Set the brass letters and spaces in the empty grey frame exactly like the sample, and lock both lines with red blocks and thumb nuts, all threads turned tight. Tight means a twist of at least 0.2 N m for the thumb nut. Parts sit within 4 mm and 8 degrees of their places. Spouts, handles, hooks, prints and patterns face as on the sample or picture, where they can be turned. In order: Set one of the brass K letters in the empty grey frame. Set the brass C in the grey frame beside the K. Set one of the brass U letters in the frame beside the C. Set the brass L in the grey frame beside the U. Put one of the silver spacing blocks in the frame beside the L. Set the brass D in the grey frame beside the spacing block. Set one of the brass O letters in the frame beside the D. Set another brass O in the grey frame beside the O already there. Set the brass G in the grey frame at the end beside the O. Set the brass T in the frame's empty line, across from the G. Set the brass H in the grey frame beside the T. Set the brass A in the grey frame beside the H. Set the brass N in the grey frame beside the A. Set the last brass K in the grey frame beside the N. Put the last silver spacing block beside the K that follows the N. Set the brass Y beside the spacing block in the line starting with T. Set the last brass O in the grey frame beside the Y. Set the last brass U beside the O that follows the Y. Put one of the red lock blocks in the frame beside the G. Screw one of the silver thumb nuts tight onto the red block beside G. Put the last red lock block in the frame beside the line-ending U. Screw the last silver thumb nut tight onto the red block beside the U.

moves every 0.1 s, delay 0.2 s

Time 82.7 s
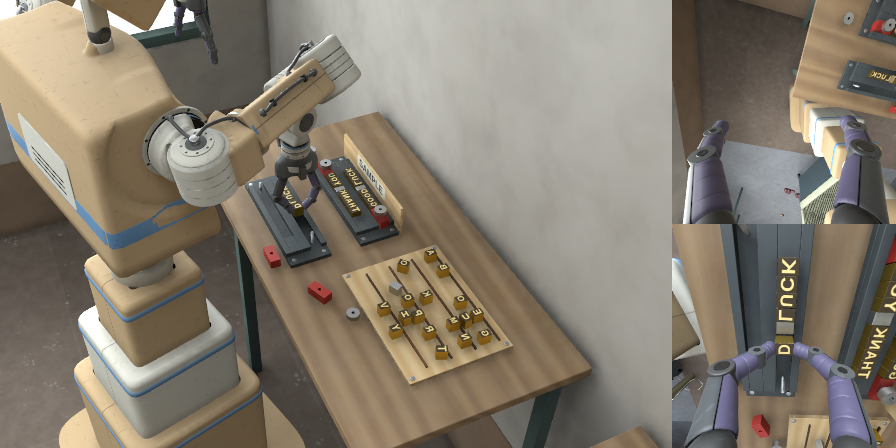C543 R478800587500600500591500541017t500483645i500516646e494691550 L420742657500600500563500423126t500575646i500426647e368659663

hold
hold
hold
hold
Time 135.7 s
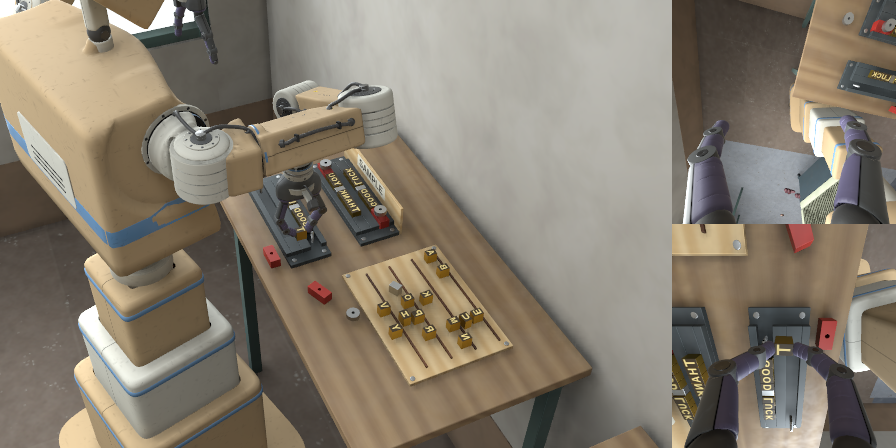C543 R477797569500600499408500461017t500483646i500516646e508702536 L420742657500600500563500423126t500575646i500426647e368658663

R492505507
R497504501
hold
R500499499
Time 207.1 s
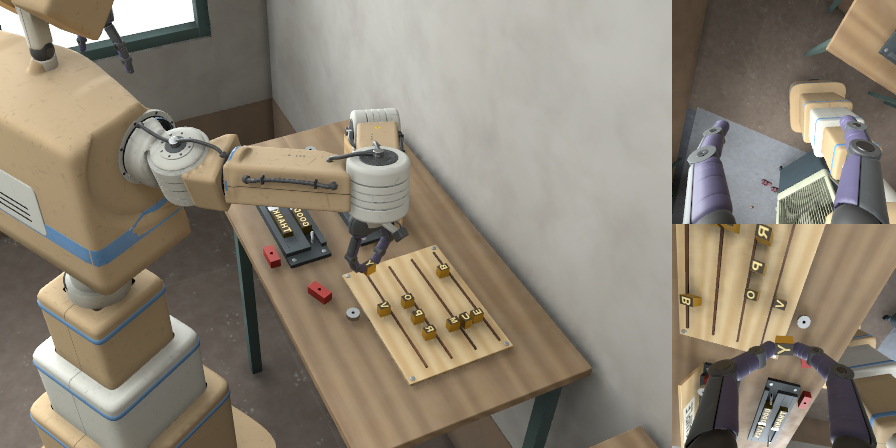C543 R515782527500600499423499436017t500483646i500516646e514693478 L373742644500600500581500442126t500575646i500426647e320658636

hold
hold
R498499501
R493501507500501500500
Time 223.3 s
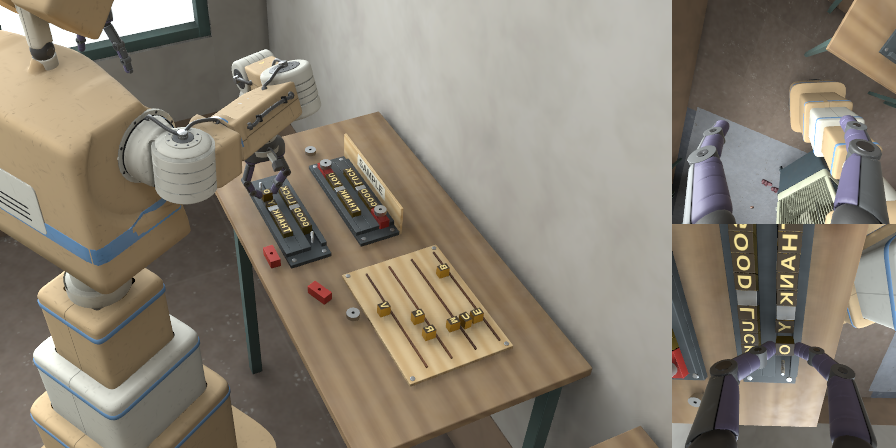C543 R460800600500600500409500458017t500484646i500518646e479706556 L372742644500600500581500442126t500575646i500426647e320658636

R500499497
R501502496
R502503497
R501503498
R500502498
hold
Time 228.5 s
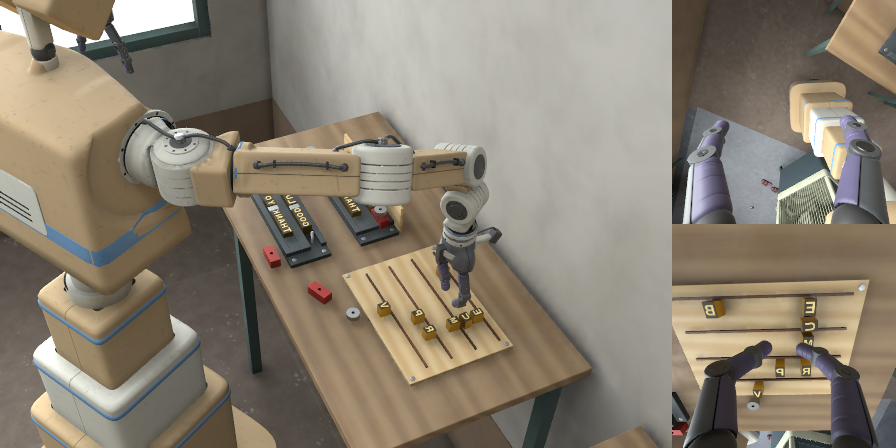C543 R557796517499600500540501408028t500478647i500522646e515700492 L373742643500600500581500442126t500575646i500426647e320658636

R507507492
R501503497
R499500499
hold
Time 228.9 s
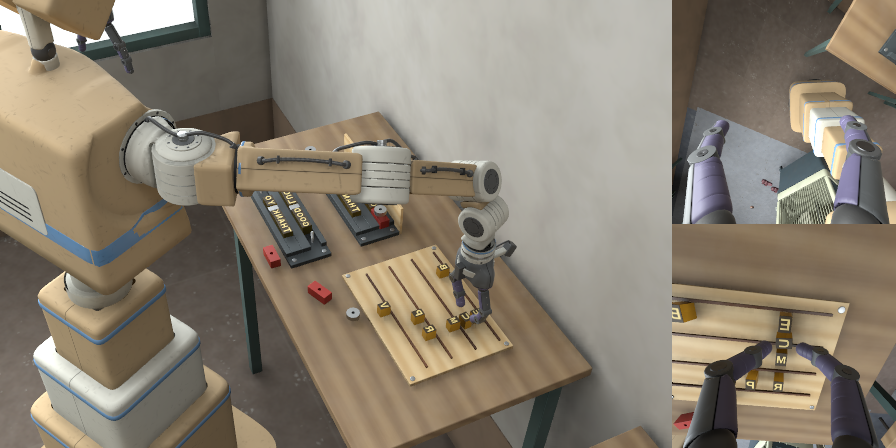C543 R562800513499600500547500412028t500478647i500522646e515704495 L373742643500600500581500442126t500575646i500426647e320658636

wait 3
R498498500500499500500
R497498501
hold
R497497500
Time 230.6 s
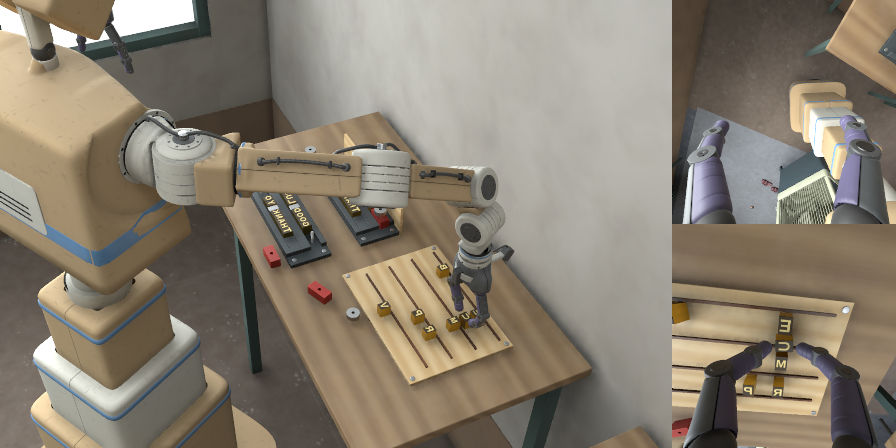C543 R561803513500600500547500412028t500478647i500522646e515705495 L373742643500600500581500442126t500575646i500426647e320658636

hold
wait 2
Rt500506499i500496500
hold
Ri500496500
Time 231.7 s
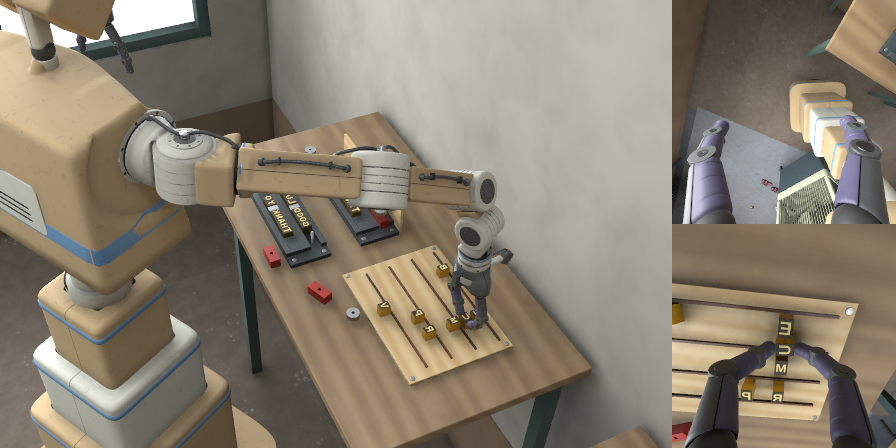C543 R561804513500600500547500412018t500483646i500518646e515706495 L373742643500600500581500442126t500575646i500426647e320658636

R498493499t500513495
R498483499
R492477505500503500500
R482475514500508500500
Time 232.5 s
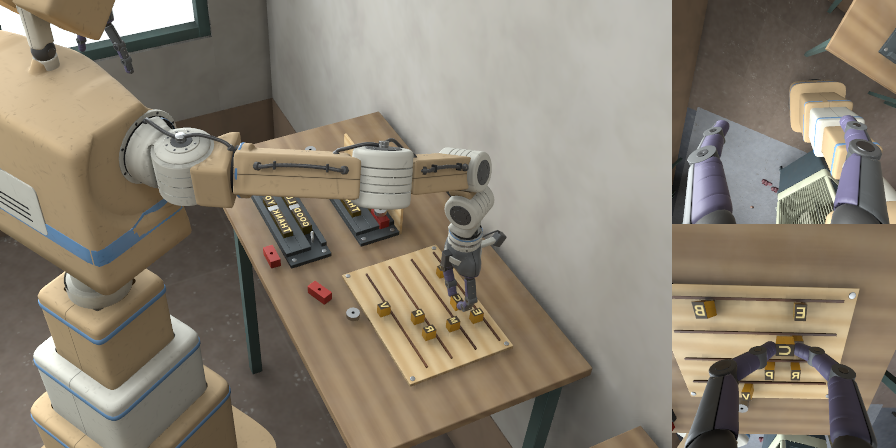C543 R553794521501600500535500406016t500484645i500517646e515698489 L372742643500600500581500442126t500575646i500426647e320658636

R458497537500519501500
R458498538500519501500
R458499538501519501500
R459498537501519500500
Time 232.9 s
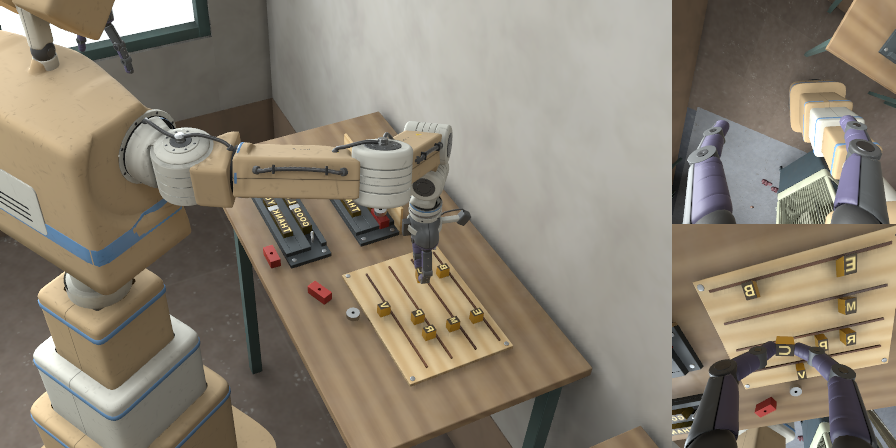C543 R535792536501600500508499400016t500484645i500517646e515699494 L373742643500600500581500442126t500575646i500426647e320658636

R458498537500520500500
R458498537500520501500e495501536
R458499537500519501500
R458499537500519500500e490501542
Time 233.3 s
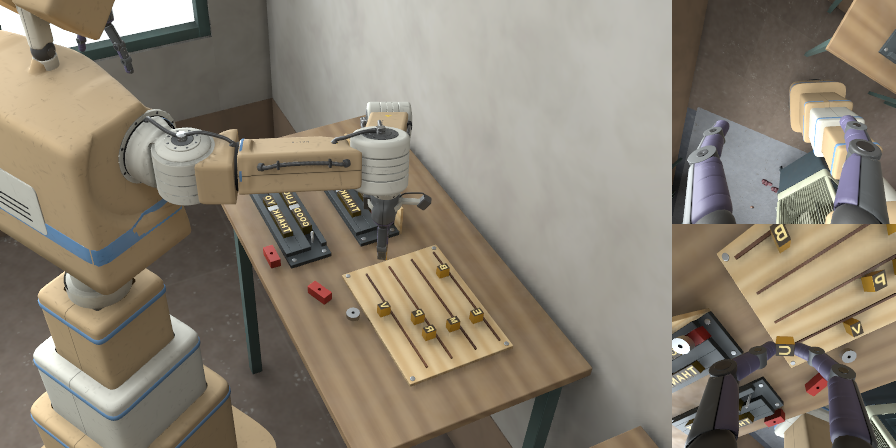C543 R518793552501600500480500402016t500484645i500517646e514700506 L372742643500600500581500442126t500575646i500426647e320658636

R458499536501519500500e488501542
R460498536501519500500e484499542
R460498536500519501500e480498544
R459499537500519501500e475495546
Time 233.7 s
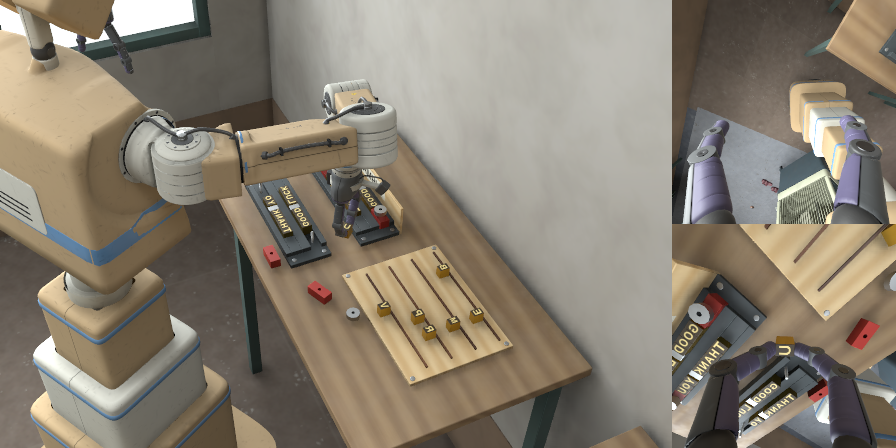C543 R500793568501600500454500411016t500484645i500517646e509700523 L372742644500600500581500442126t500575646i500426647e320658636

R459499536501519500500e473497544
R459498536501519500500e470501542
R460500535500519500500e466504539
R460499536501519500500e462502538
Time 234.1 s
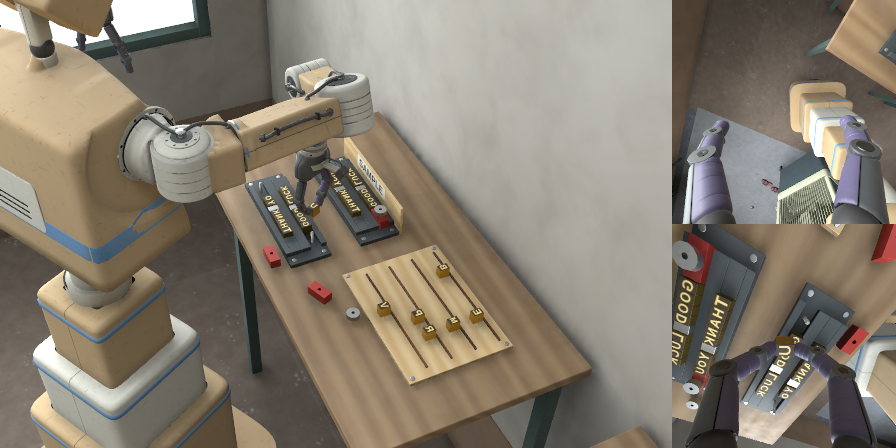C543 R482793584500600500431500428016t500484645i500517646e497699541 L372742644500600500581500442126t500575646i500426647e320658636

R462501535501518500500e459503534
R465503532501517500500e458507530
R472507524501513500500e464513523
R482513514501508500500
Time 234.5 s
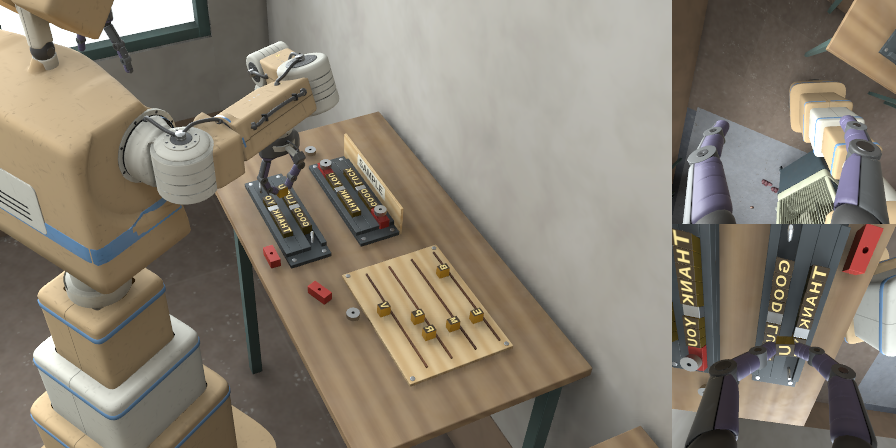C543 R465794599500600499414500449016t500484645i500517646e480701556 L372742644500600500581500442126t500575646i500426647e320658636

R493515505501504500500
R499511500
R500506498
hold
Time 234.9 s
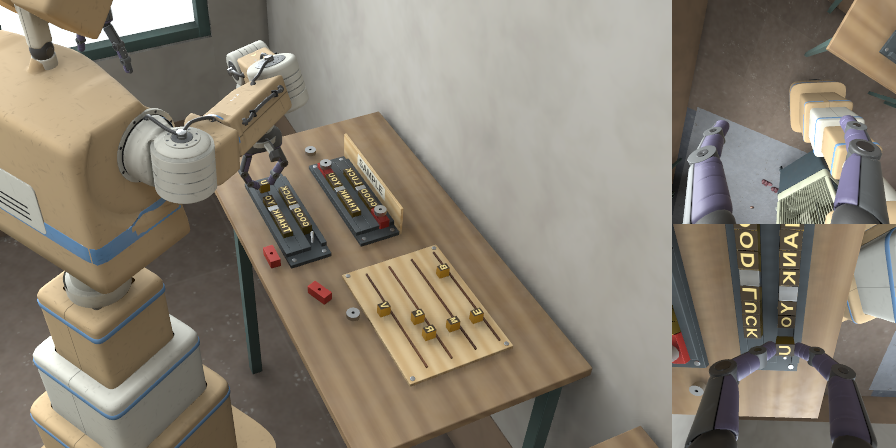C543 R458800605500600500409500459016t500484645i500517646e472706559 L372742644500600500581500442126t500575646i500426647e320658636

hold
hold
hold
hold
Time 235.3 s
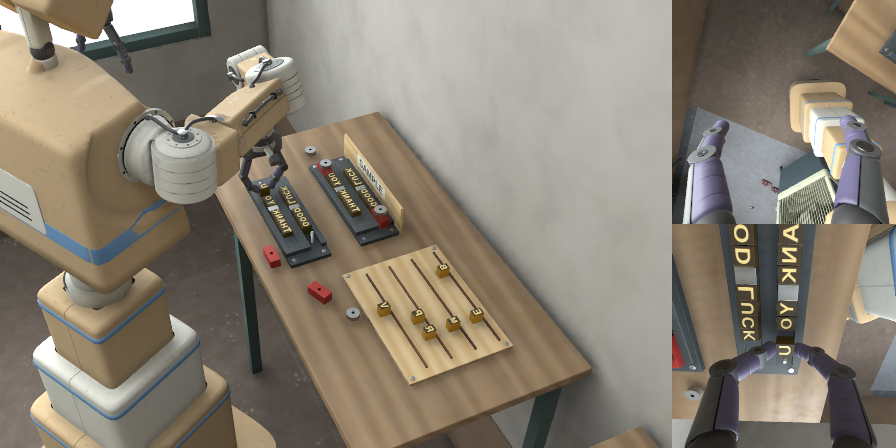C543 R458801605500600500409500459016t500484645i500517646e472707559 L372742644500600500581500442126t500575646i500426647e320658636

R502499497
R503499496
hold
R500498498
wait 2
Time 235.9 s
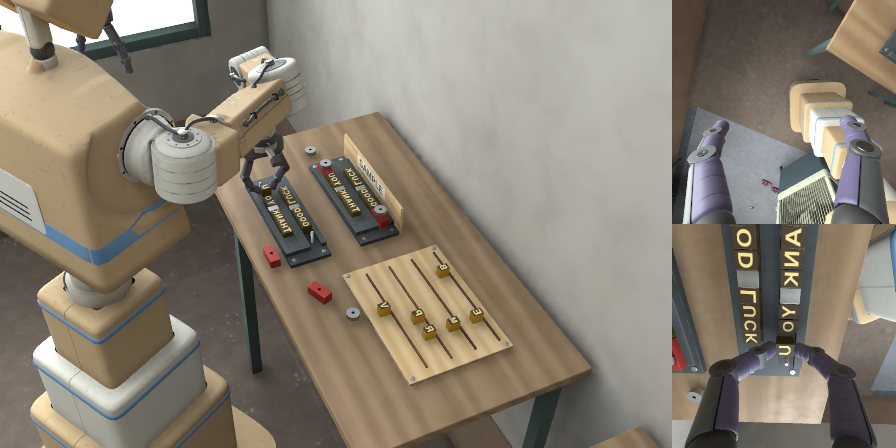C543 R459801605500600500409500459016t500484645i500517646e473707559 L372742644500600500581500442126t500575646i500426647e320658636

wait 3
R500498495
R500497493
R500498493
R500500495
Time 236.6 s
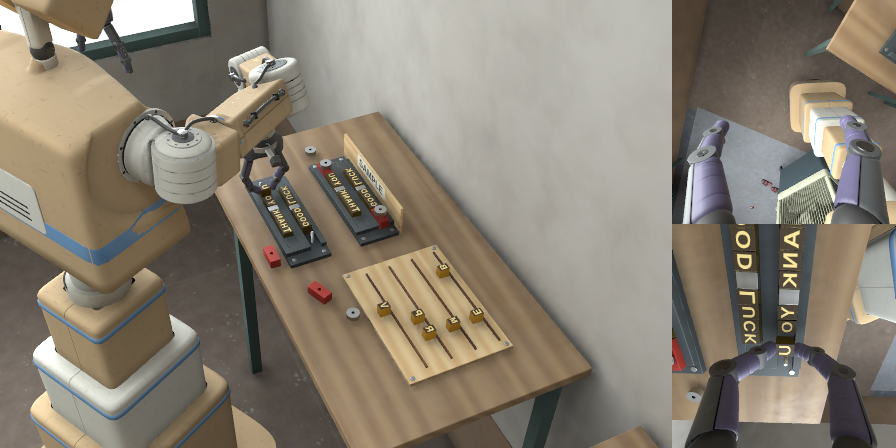C543 R459801604500600500409500459016t500484645i500517646e474706558 L372742644500600500581500442126t500575646i500426647e320658636

R500502497
R500503498
R500502498
hold
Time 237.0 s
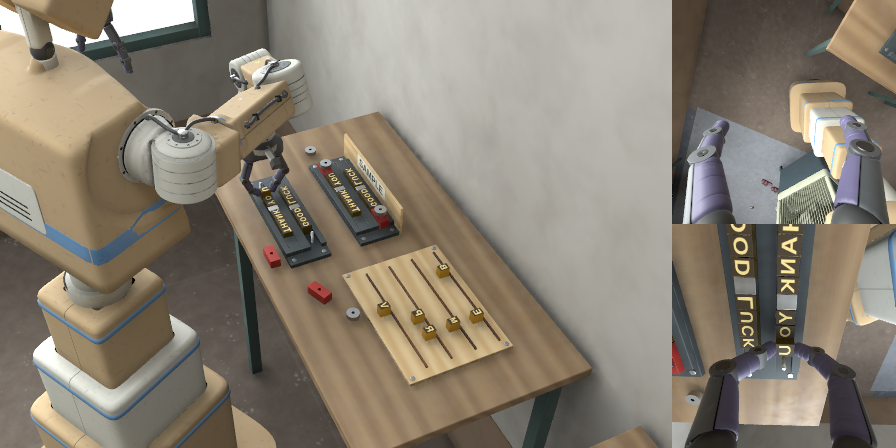C543 R459802603500600500409500459016t500484645i500517646e475707558 L372742644500600500581500442126t500575646i500426647e320658636

hold
hold
R501501497
R501503496
R501503496
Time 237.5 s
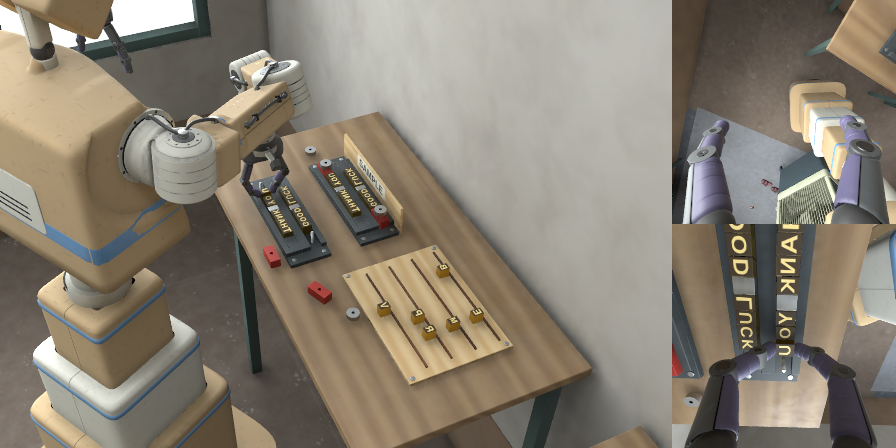C543 R459802603500600500409500459016t500484645i500517646e475708558 L372742644500600500581500442126t500575646i500426647e320658636

R500501497
R500500498
hold
hold
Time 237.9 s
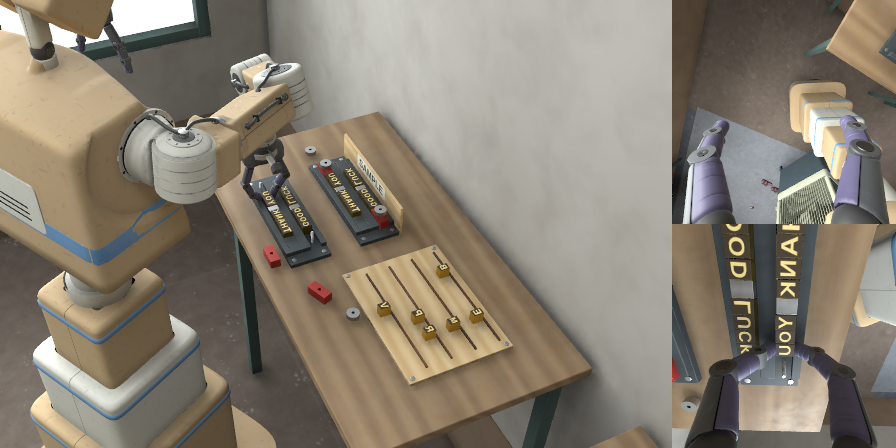C543 R459804602500600500409500459018t500484645i500518646e475708557 L372742644500600500581500442126t500575646i500426647e320658636

Rt500506498i500490497
Rt500501500i500499500
Rt500498500i500502500
Rt500497500i500503500
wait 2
R500499498i500502500
R500498498t500498500
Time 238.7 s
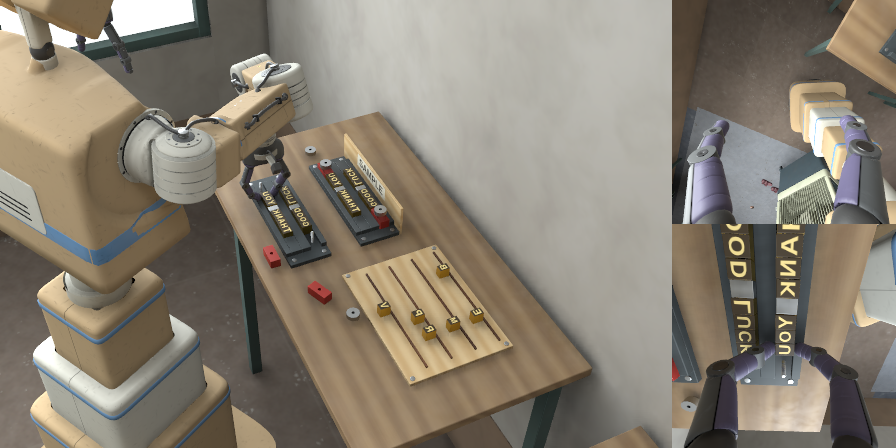C543 R459804602500600500409500459022t500482645i500520646e475708557 L372742644500600500581500442126t500575646i500426647e320658636

R501494497
R502487494t500498500i500500501
R506486484500498500500
R513489470500495500500t500498501i500500501
R518493458500493500500
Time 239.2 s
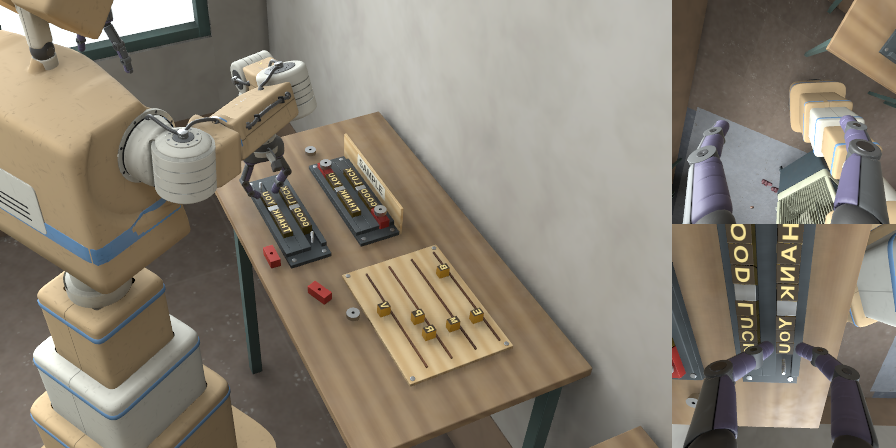C543 R461800600501600500409501458025t500479645i500521646e479706555 L372742644500600500581500442126t500575646i500426647e320658636

R521496450499492501500i500501500
R522497448499492501500
R523498447499492500500e534494461
R522499448499492500500e529494461
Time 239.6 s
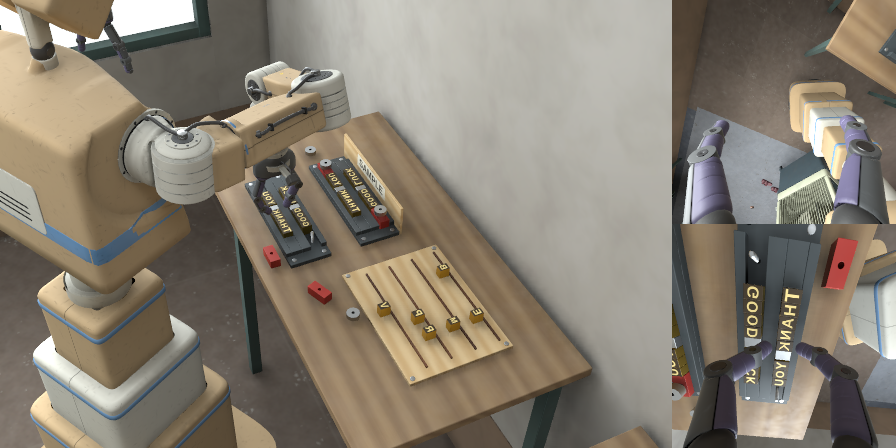C543 R470798580500600500414500448028t500478646i500522647e496704542 L372742644500600500581500442126t500575646i500426647e320658636

R522499447499491500500e527496457
R521499448499491500500e524496455
R522499449499492500500e520496454
R521500451499492500500e517498451
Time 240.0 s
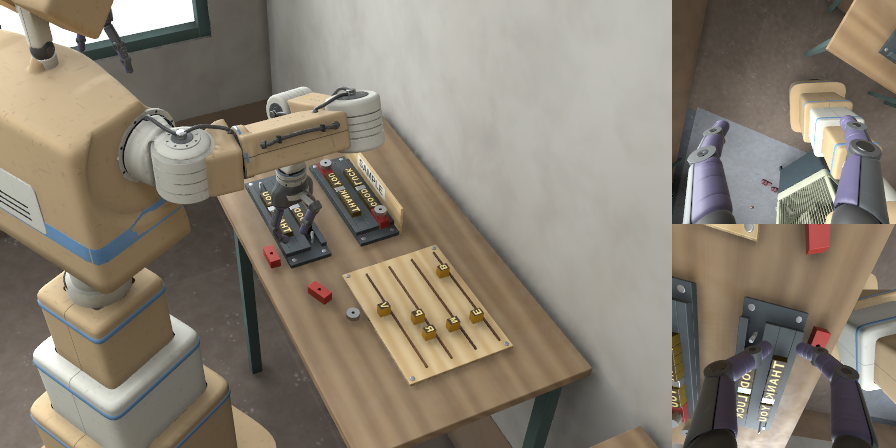C543 R480798559501600500422501438028t500478646i500522647e509702523 L372742643500600500581500442126t500575646i500426647e320658636

R520501453500492500500e512499451
R517503459500493500500
R512506469499495500500
R508506478499497500500
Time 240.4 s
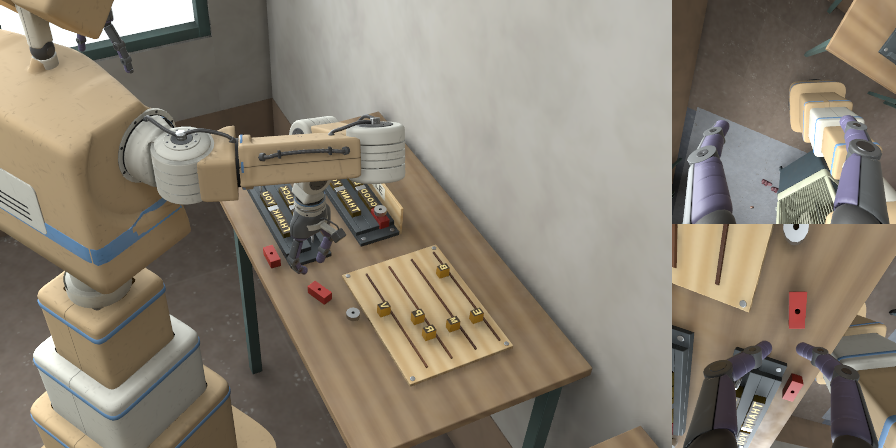C543 R489799539500600500429501429028t500478646i500522647e515701502 L372742643500600500581500442126t500575646i500426647e320658636

R504506488
R502504495500499500500
hold
hold
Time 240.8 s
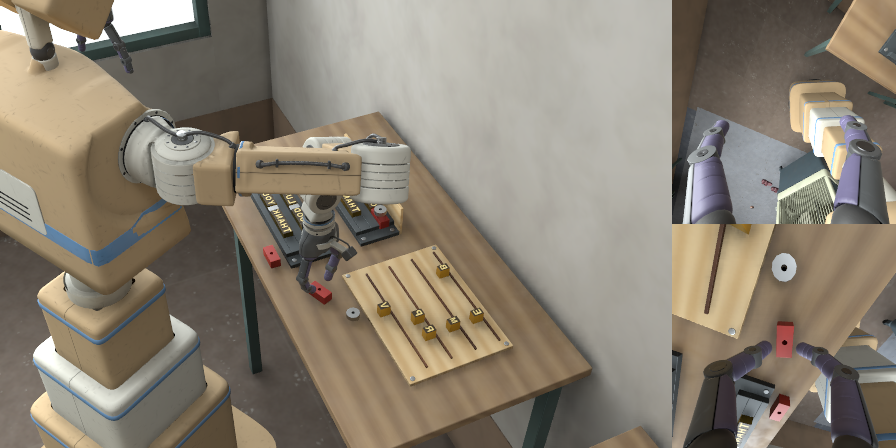C543 R491802533500600500432500427028t500478646i500522647e515703495 L372742643500600500581500442126t500575646i500426647e320658636

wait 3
R498498501
hold
R498499501
hold
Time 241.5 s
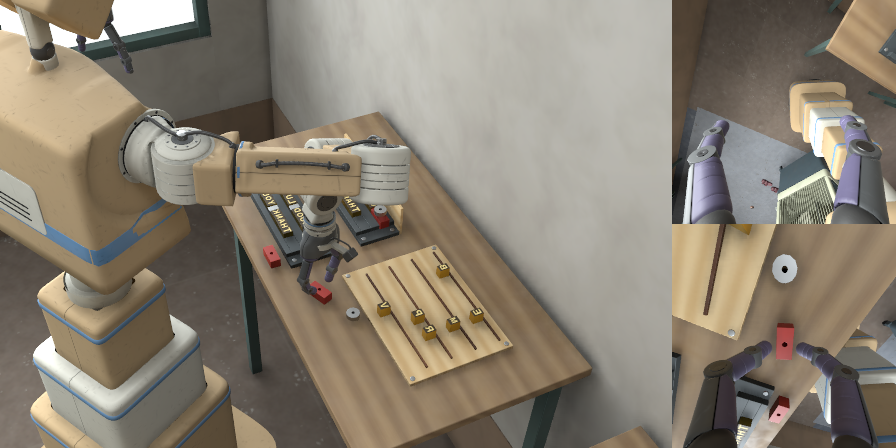C543 R491802533500600500432500427028t500478646i500522647e515703496 L372742643500600500581500442126t500575646i500426647e320658636

hold
hold
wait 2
R498505499
R498511499
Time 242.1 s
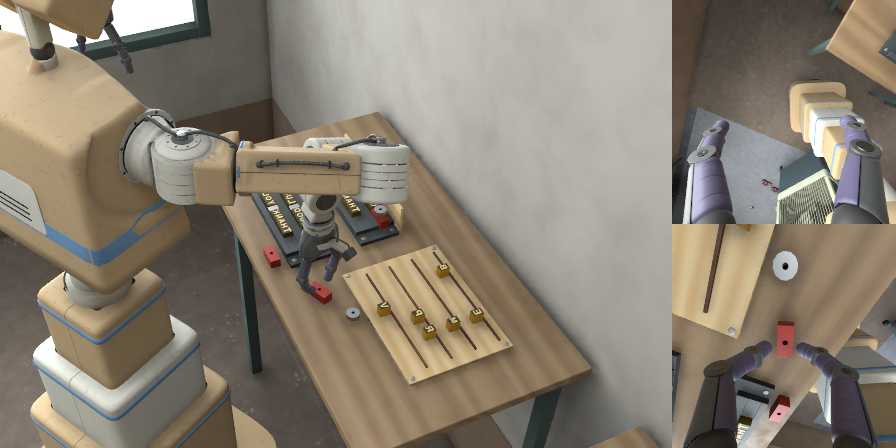C543 R491802534500600500432500427028t500478646i500522647e515703496 L372742643500600500581500442126t500575646i500426647e320658636

R498510499
R499506499
hold
R499500499
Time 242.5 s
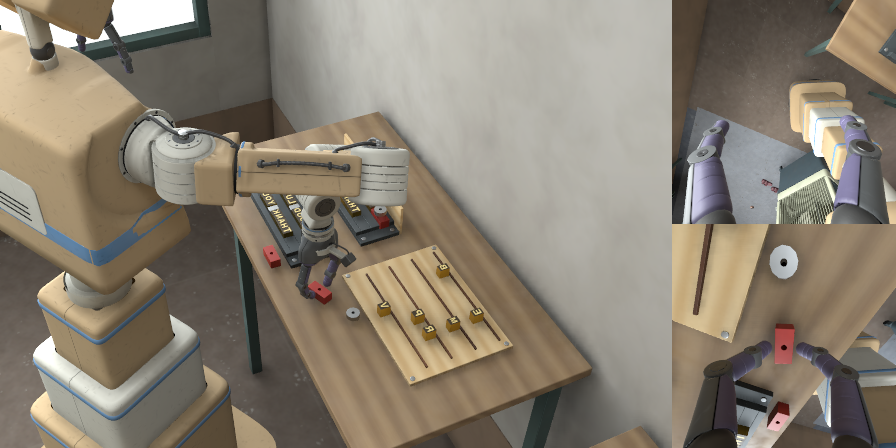C543 R491807533500600500432500427028t500478646i500522647e515705497 L372742643500600500581500442126t500575646i500426647e320658636

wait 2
Rt500505500i500495500
hold
Rt500505500i500495500
Rt500504499i500494499
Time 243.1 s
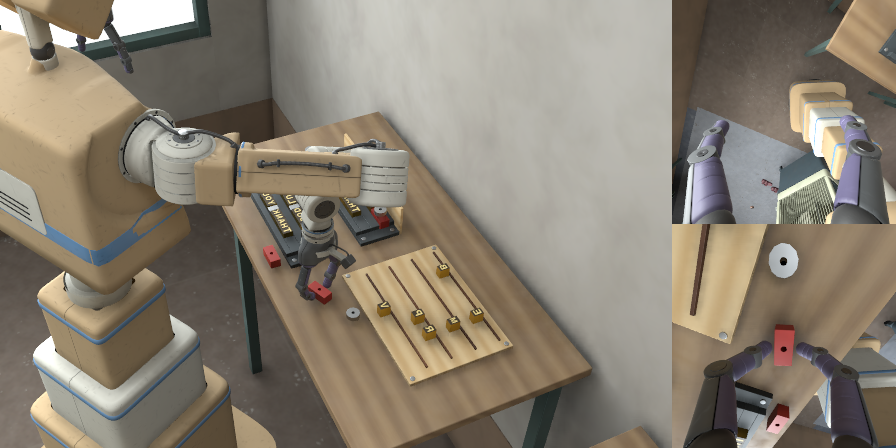C543 R491807533500600500432500427023t500480646i500520647e515706497 L372742643500600500581500442126t500575646i500426647e320658636

Rt500509497i500487495
Rt500512495i500482492
R499497500t500510496i500486494
R499490500i500487495
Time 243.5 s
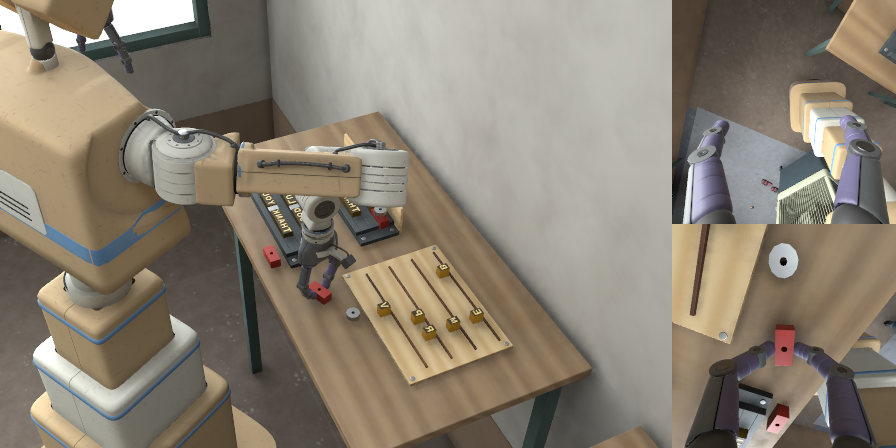C543 R491807533500600500432500427017t500483646i500517646e515706497 L372742643500600500581500442126t500575646i500426647e320658636

R499480501500501500500
R499469505500502500500
R498464511500503500500
R496469524500507500500e499481523
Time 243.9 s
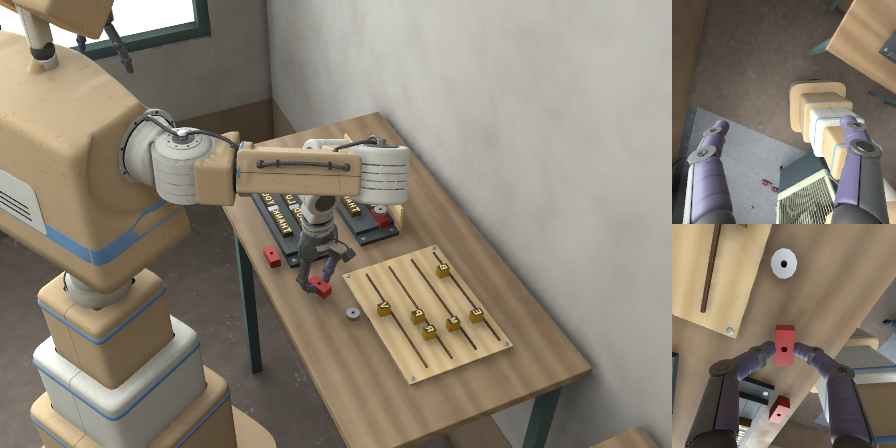C543 R490799534500600500431500428017t500483646i500517646e515702496 L372742643500600500581500442126t500575646i500426647e320658636

R495478537500512500500e497484537
R494487547500515500500
R494496549500515500500
R493500548500515500500
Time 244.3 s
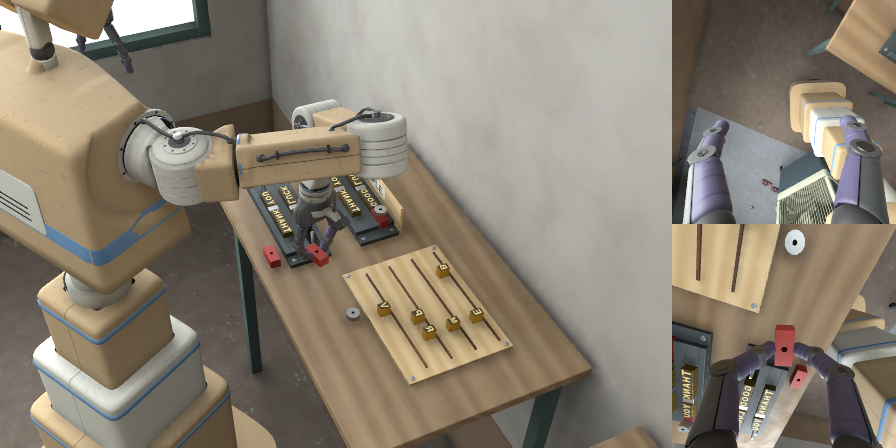C543 R489790549500600500420500439017t500483646i500517646e513695509 L372742643500600500581500442126t500575646i500426647e320658636

R494501542500513500500
R495505533501510499500
R497510521501507499500
R499509510
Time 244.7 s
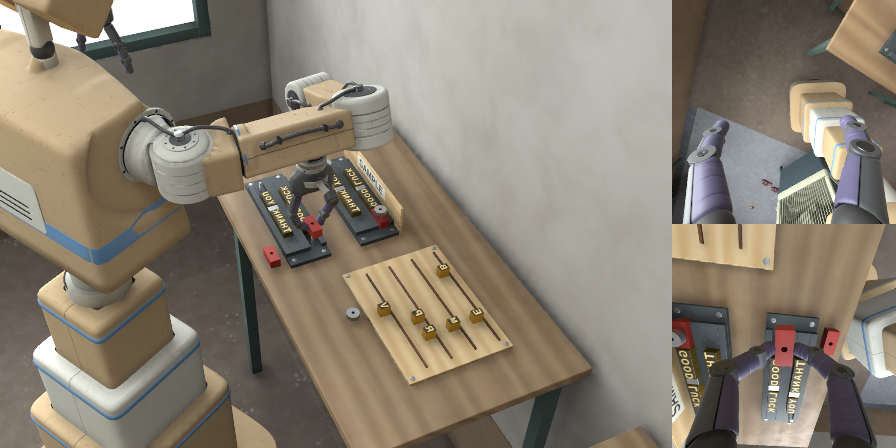C543 R486791567500600499410500456017t500483646i500517646e508697525 L372742644500600500581500441126t500575646i500426647e320658636

R500507502
hold
hold
hold
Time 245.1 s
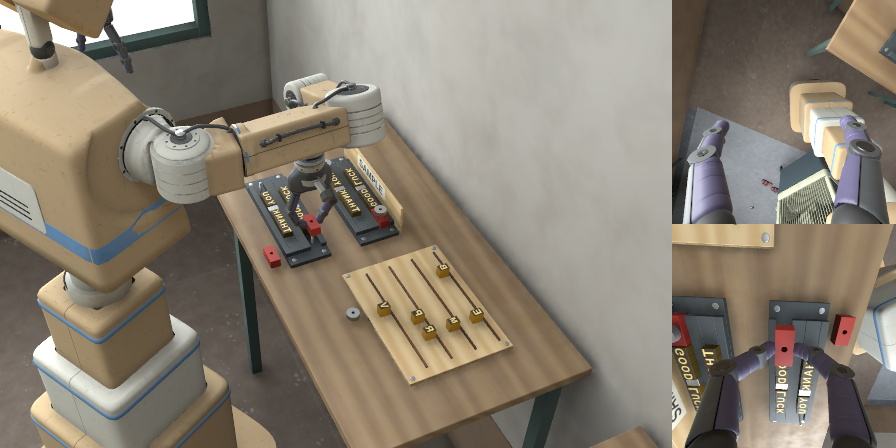C543 R486795570501600500409500458017t500483646i500517646e506700528 L372742643500600500581500442126t500575646i500426647e320658636

hold
hold
hold
R500499498
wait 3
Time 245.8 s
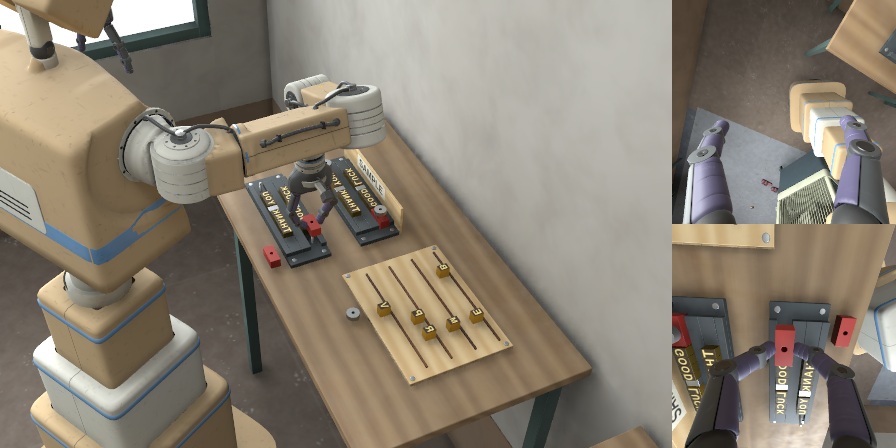C543 R486795570501600500409501458017t500483646i500517646e506700528 L372742644500600500581500442126t500575646i500426647e320658636

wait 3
R499501499
R500504500
R500505500
R499505499
hold
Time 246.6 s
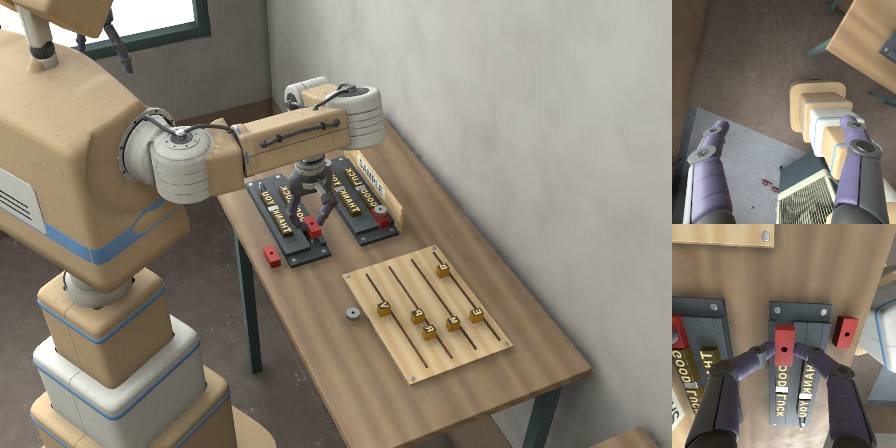C543 R486797570501600500409500458017t500483646i500517646e506701528 L372742644500600500581500442126t500575646i500426647e320658636

hold
R500498499
hold
R500499499
R500502499
R499506499
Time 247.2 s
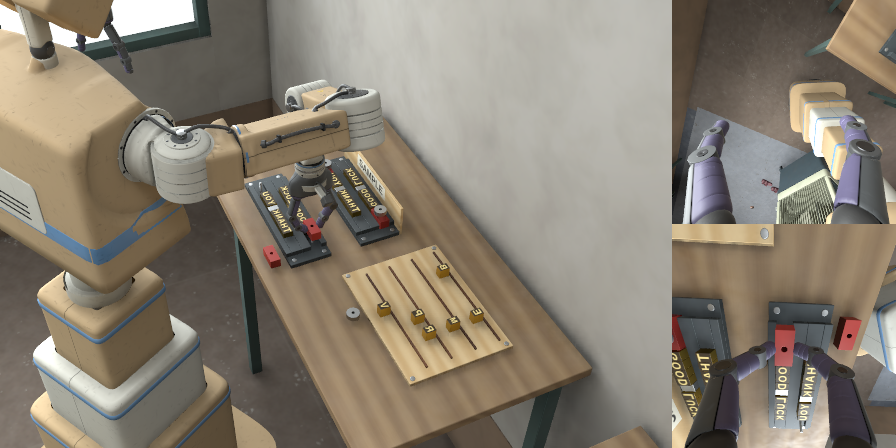C543 R486798570501600500409501458017t500483646i500517646e506701528 L372742644500600500581500442126t500575646i500426647e320658636

R499508499
R499508499
R500506499
R500503499
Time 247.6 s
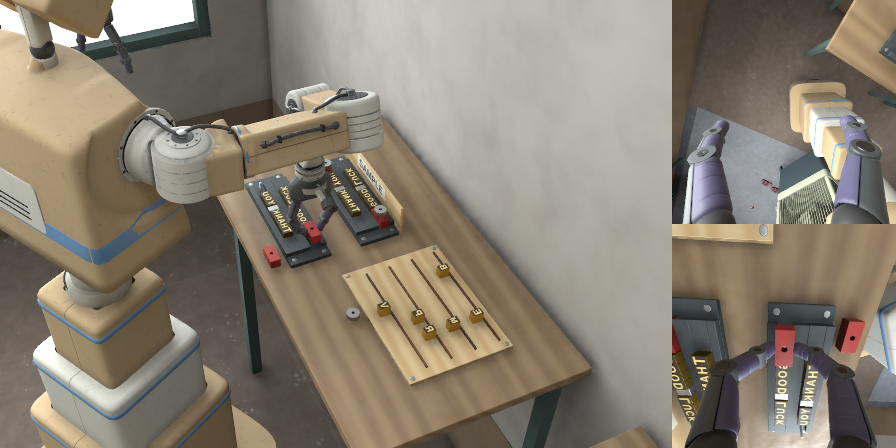C543 R486801570501600500409501458017t500483646i500517646e506704529 L372742644500600500581500442126t500575646i500426647e320658636

R500501499
hold
hold
R499501499
